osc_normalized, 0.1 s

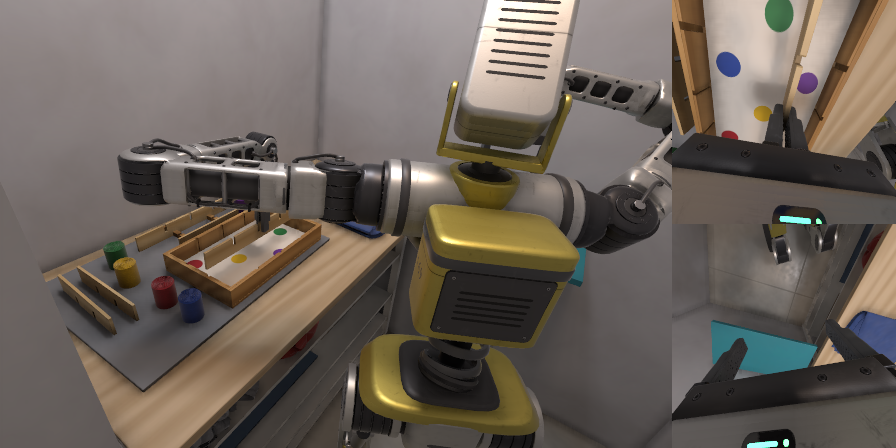R 308 -147 302, 0 0 -100, 0 100 0, 110. L 277 420 102, -2 1 -100, -44 -90 0, 5. Base. Camera -481 190 582, 86 5 -51, 10 -99 7

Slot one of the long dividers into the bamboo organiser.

[0.000, 0.000, 0.000, 0.000, 0.000, 0.000, -1.00, 0.000, 0.000, -0.016, 0.000, 0.000, 0.000, 1.00, 0.000, 0.000, 0.000]
